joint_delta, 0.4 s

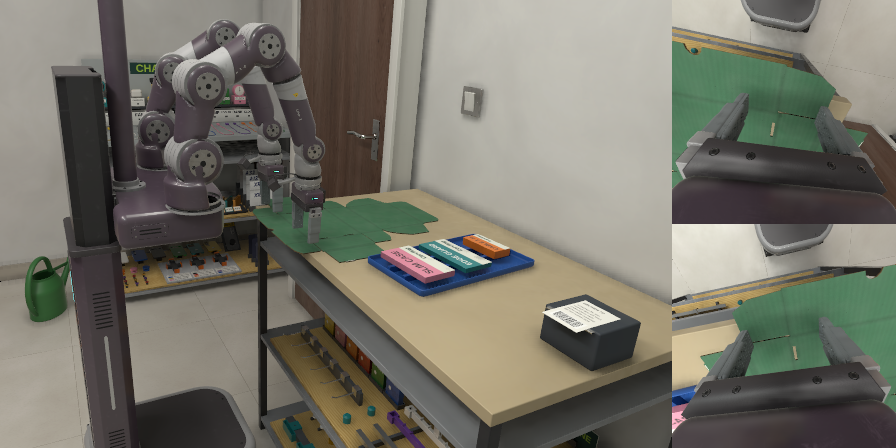R joints -6 7 41 110 10 21 -2, 354 -145 37, 1 6 -100, 1 100 6, 90. L joints -14 18 26 118 10 18 3, 357 102 36, 1 -6 -100, 1 100 -6, 91. Torso joints 688. Base. Camera -222 -1365 544, 45 83 -34, 88 -47 4

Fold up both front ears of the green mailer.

R498533524481519464482500 L504529525479545473446500 B500500500
